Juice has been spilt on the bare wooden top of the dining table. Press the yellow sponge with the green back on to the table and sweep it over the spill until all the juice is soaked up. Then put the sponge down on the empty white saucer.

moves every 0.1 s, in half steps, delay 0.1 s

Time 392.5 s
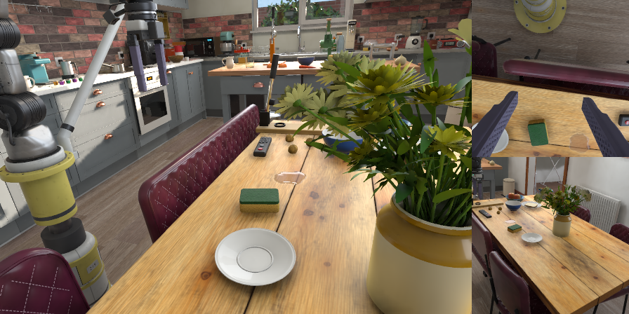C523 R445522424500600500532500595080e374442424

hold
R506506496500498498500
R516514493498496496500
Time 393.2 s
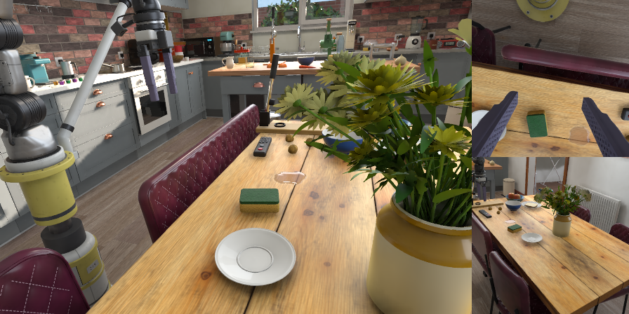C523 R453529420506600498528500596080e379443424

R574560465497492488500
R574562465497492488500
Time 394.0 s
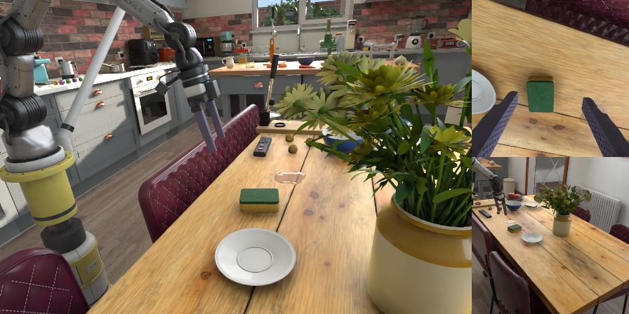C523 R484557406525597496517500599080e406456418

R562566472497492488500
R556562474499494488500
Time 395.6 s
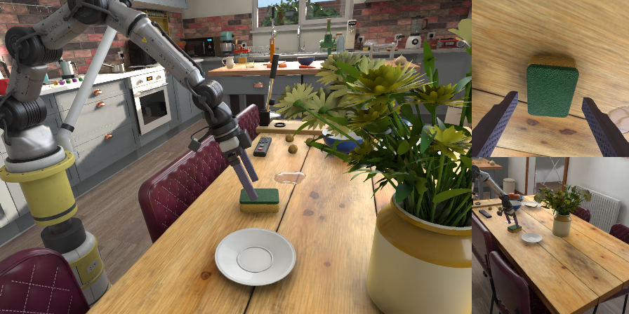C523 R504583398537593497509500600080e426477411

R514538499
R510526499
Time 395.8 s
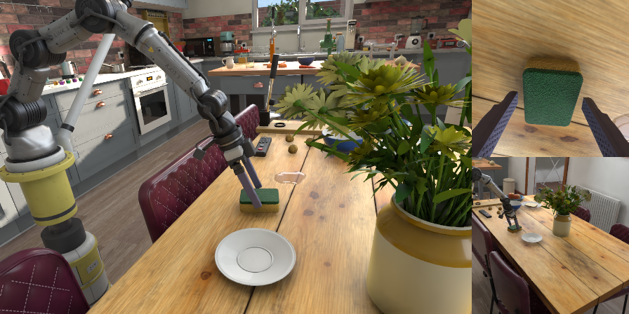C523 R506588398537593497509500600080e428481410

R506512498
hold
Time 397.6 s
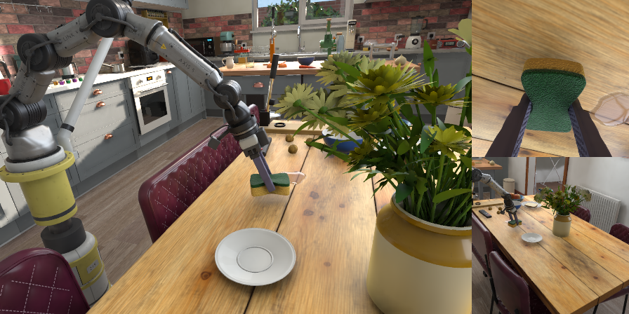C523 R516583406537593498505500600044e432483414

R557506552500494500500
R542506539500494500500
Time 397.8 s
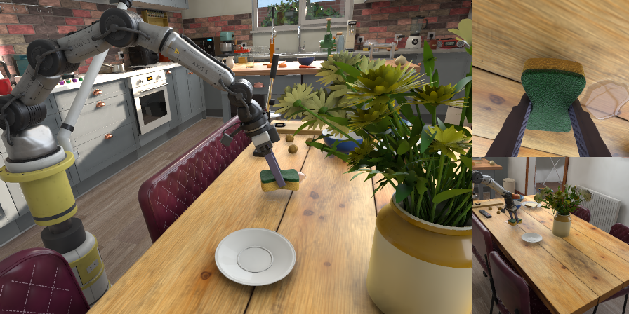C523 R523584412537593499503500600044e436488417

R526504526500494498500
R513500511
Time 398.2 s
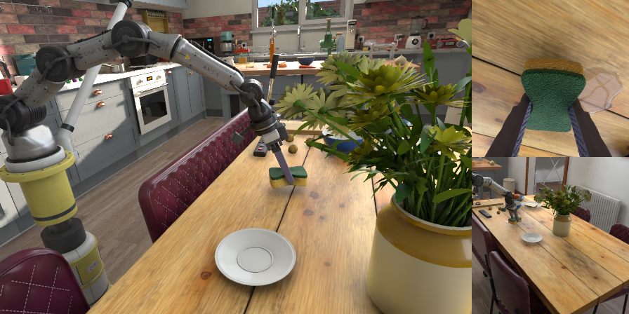C523 R528585417538593500499500600044e439494420

hold
R500516500
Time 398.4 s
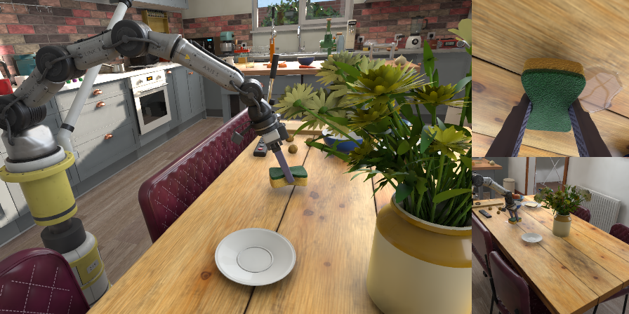C523 R528585417538593500499500600044e439493420

R500530502
R499536516
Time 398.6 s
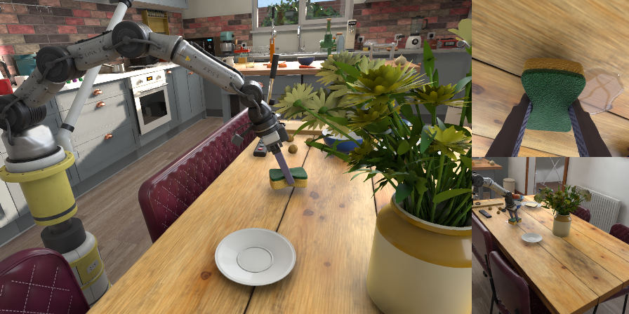C523 R528587417538593500500500600044e439494420

R500528532
R499518546
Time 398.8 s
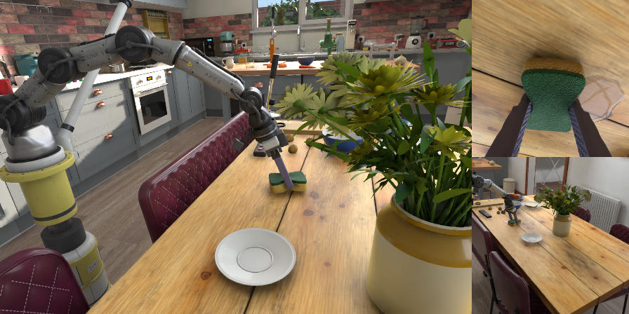C523 R528590419538593500499500600044e440496421

R498510558
R498506564
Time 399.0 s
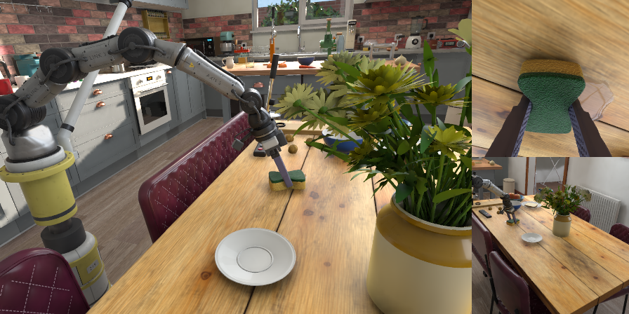C523 R528591424538592500500500600044e441497423

R498506564
R496506564
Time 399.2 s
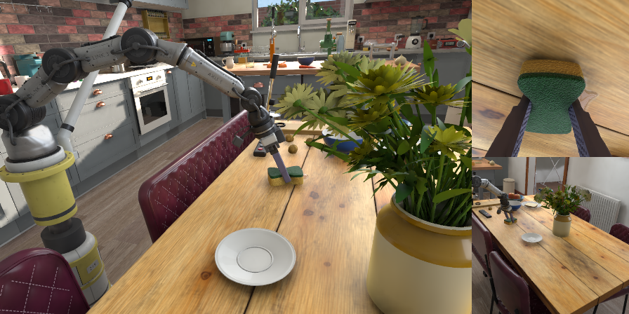C523 R528591431538592500500500600044e441497427

R498506564
R504506560
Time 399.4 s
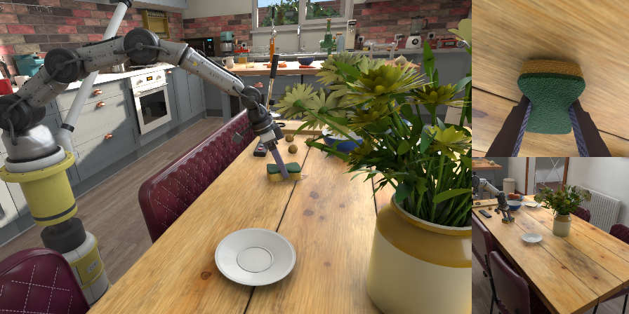C523 R528591438538592500500500600044e440497431

R512504555
R532504536
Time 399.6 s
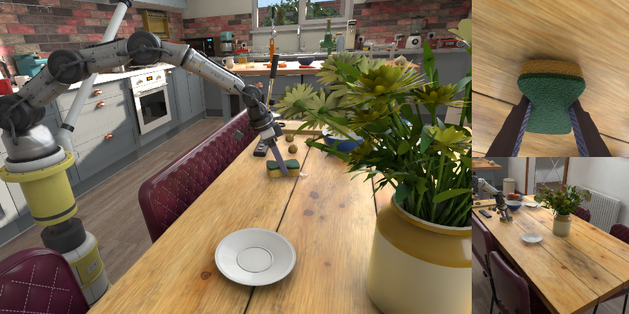C523 R529591444538592500500500600044e441499435

R549506511
R545504483
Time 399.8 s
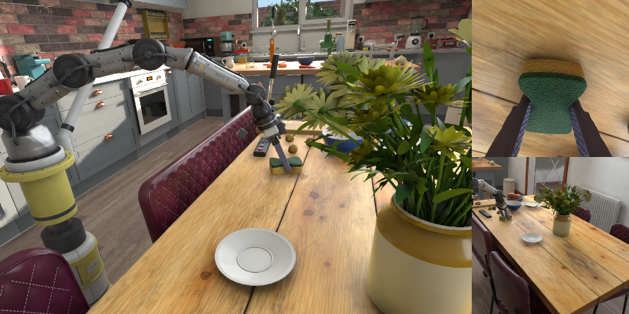C523 R533591447538593500500500600044e442503437

R531504460
R516504443
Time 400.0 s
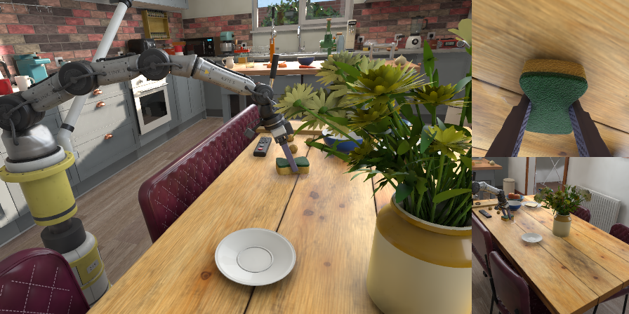C523 R537591445538593500499500600044e445509436

R506504436
R500506434
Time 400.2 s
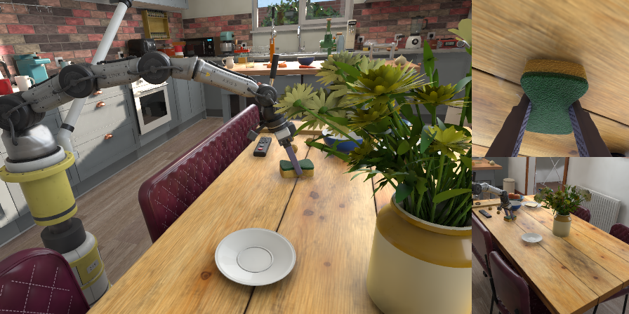C523 R539591439538592500499500600044e446511433

R498506434
R498506434
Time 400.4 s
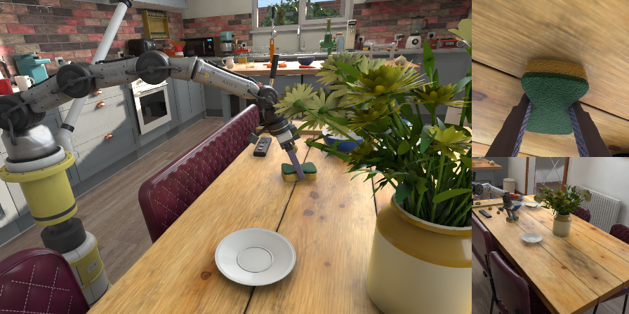C523 R539591432538592501499500600044e446510430

R498504434
R498498434
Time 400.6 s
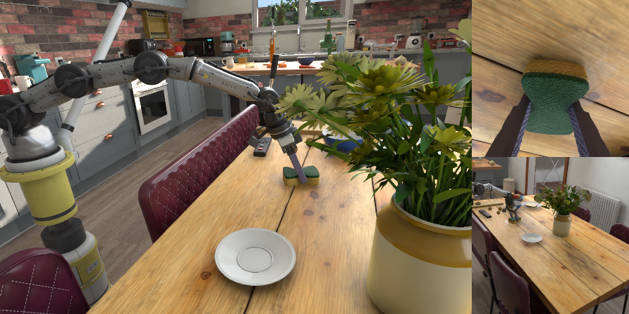C523 R539591426538592501499500600044e446510426

R498486438
R497460450
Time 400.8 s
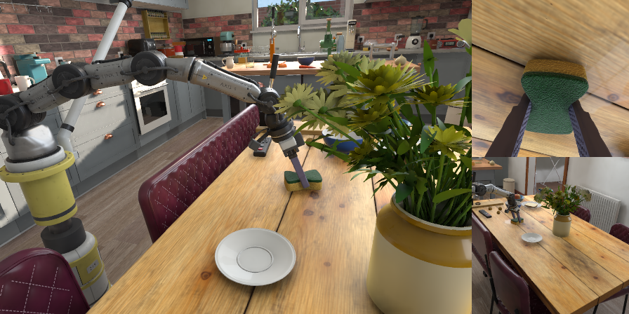C523 R539591419538593501499500600044e446510422

R493436455
R476444440
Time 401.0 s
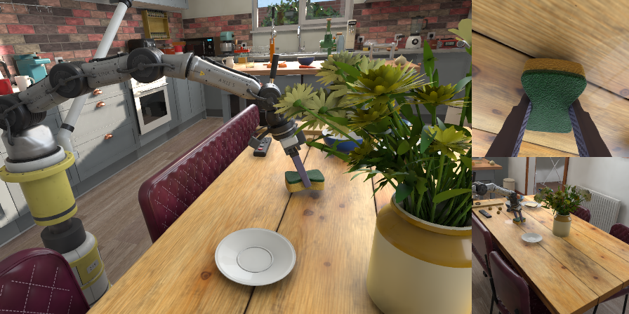C523 R538585414538592500499500600044e445508419

R459466419
R448484410
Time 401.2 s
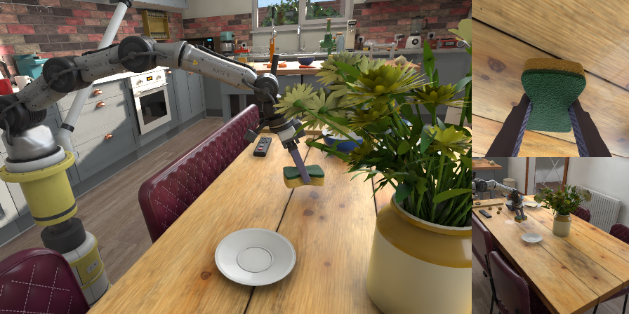C523 R535580407538592500499500600044e443502416

R444494408
R444500408500500502500
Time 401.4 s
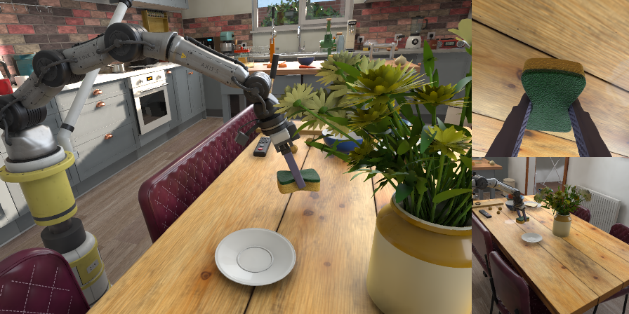C523 R529579397538592500499500600044e439495410

R444500406
R444500406
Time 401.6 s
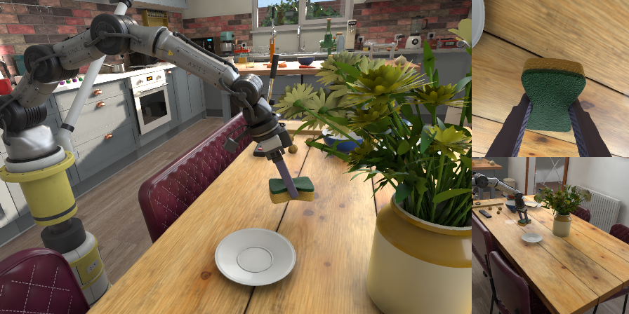C523 R523579387538593500499500600044e436491405

R444500408
R444500408
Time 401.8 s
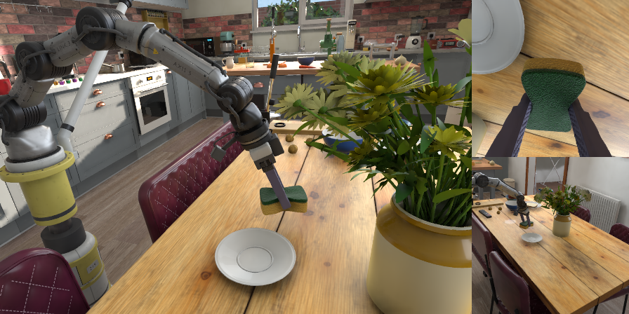C523 R517579376538593500499500600044e433489399

R444500408
R449500415
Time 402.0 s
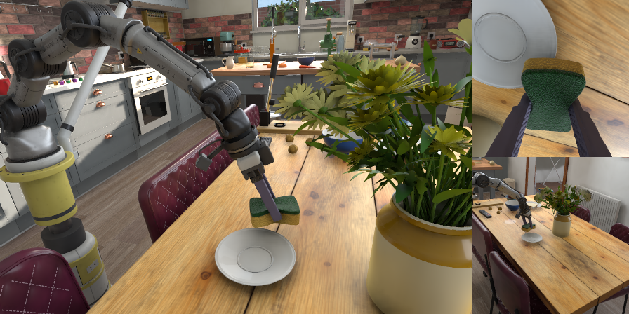C523 R511579366538593500499500600044e429487394

R455500425
R465500446
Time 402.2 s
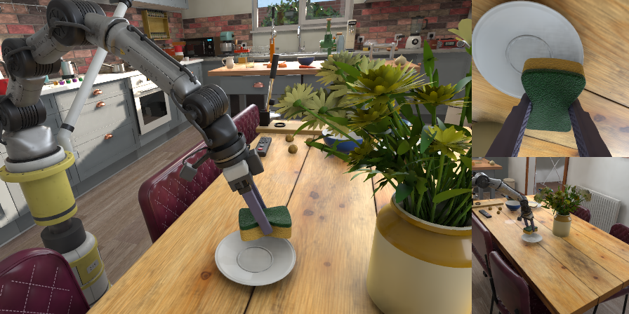C523 R506579357538593501499500600044e426486388

R478500465
R489500481
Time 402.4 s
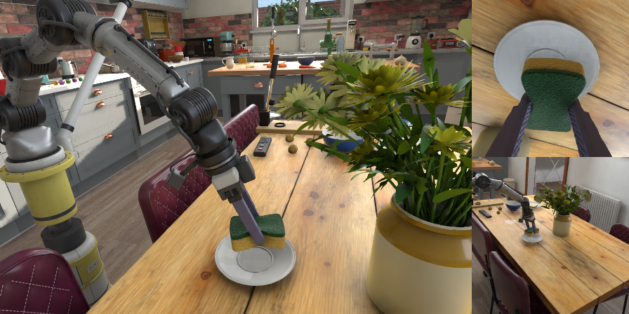C523 R502579352537593501499500600044e424486385

hold
hold
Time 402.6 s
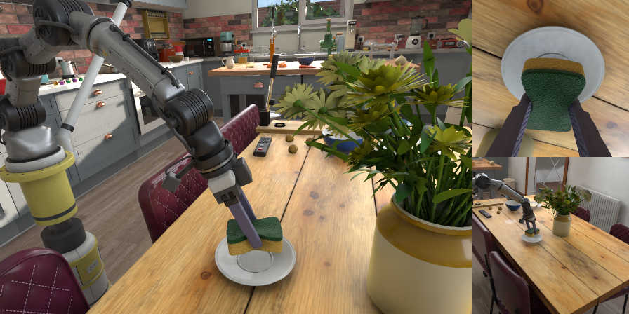C523 R501579350537593500499500600044e423486384

hold
hold
